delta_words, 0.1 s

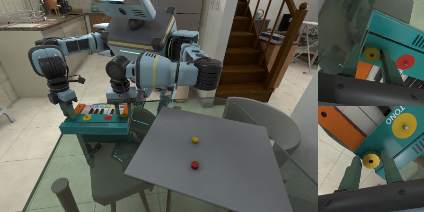R -369 419 557, 0 100 0, 84 0 -54, 35. L -138 416 558, 0 100 0, -99 0 -15, 35. Base. Camera 479, 1 55 83, 100 -2 0

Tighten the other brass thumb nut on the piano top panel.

R right 0 ccw 27 L down 1 ccw 27 B500500500
